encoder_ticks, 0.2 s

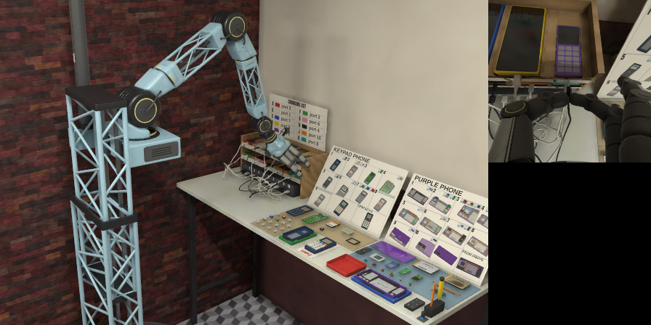R joints -3 53 -1 111 10 -21 81, 825 16 172, 61 -5 -79, 0 -100 6, 0, tips 0 -14 158, 30 95 177, 0 9 161, -30 95 177. Torso joints 764. Camera -784 -1840 1063, 55 76 -34, 81 -58 1
2009,2650,2037,3306,2166,1808,2971,0,0,-14,158,30,95,177,0,9,161,-30,95,177,764

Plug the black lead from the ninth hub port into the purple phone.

1967,2658,2000,3299,2198,1808,2957,0,0,-9,155,30,95,177,0,1,157,-30,95,176,764
